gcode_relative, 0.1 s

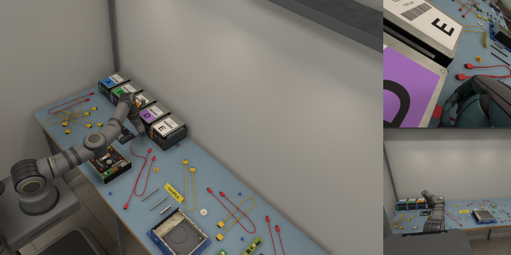R 616 65 31, 20 20 -96, -22 -95 -24, 0, tips 13 31 90, 16 41 92, 5 38 53. Base. Camera -29 -801 1203, 54 45 -72, 71 -69 10

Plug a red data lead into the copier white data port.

G91 G1 X0.0 Y0.0 Z0.0 A0.0 B-0.2 C3.8 S0.1
